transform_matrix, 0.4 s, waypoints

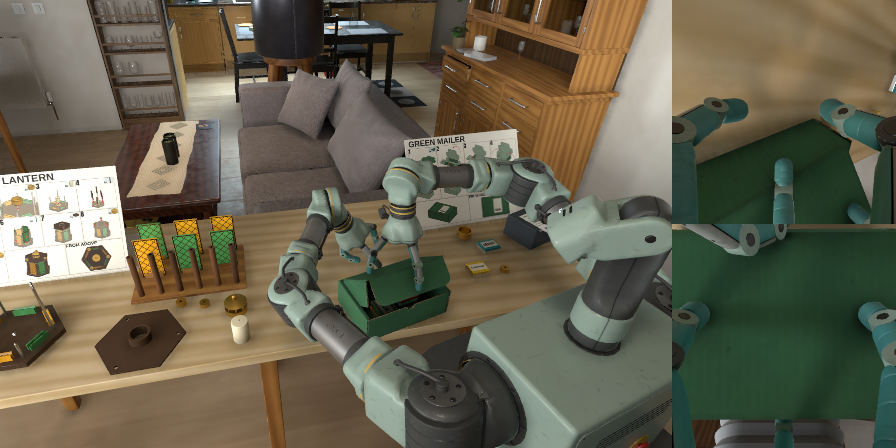R 476 -8 935, -13 0 -99, -49 -87 7, 135, tips 0 -75 148, 65 38 149, -67 38 148. L 621 -5 876, 0 -56 -83, 50 -72 48, 68, tips 0 42 147, 36 -21 147, -36 -21 147. Base. Camera -181 480 1605, 75 -35 -56, -42 -91 1
right matrix: 0.862 -0.490 -0.127 0.476 -0.495 -0.869 -0.003 -0.008 -0.109 0.065 -0.992 0.935; gripper: 0.135; thumb: 0.000 -0.075 0.148; index: 0.065 0.038 0.149; middle: -0.067 0.038 0.148
left matrix: 0.863 0.504 0.000 0.621 0.418 -0.715 -0.560 -0.005 -0.282 0.483 -0.829 0.876; gripper: 0.068; thumb: 0.000 0.042 0.147; index: 0.036 -0.021 0.147; middle: -0.036 -0.021 0.147
base: 0.000 0.000 0.000

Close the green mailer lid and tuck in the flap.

right matrix: 0.868 -0.494 -0.039 0.478 -0.495 -0.869 0.004 -0.007 -0.036 0.016 -0.999 0.928; gripper: 0.115; thumb: 0.000 -0.072 0.149; index: 0.060 0.034 0.150; middle: -0.059 0.034 0.150
left matrix: 0.863 0.504 0.000 0.621 0.418 -0.715 -0.560 -0.005 -0.283 0.484 -0.828 0.876
